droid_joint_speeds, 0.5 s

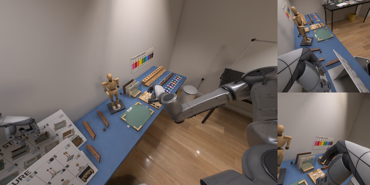R joints 65 69 -101 133 -10 -74 136, 596 -199 333, 47 23 -85, 87 -30 40, 42, tips 14 21 134, 26 79 135, 7 80 135, -11 44 71. L joints 67 96 -83 111 127 -58 -28, 451 435 314, -47 -5 -88, -58 77 27, 14, tips 15 -29 134, 17 -73 135, 7 -47 80, -11 -44 71. Torso joints 858. Base. Head -13 42. Camera 136 -15 803, 72 -17 -67, -23 -97 0

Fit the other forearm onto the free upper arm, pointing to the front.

[0.00, 0.00, 0.00, 0.00, 0.00, -0.01, 0.00, 0.59, 0.000, 0.000, 0.000, 0.000, 0.000, 0.000, 0.000, 0.000, 0.000, 0.000, 0.000, 0.000, 0.00, 0.00, 0.00, -0.01, 0.00, 0.00, -0.01, 0.86, 0.000, 0.000, 0.000, 0.000, 0.000, 0.000, 0.000, 0.000, 0.000, 0.000, 0.000, 0.000, 0.000, -0.011, 0.028, -0.024, 0.00, 0.00]
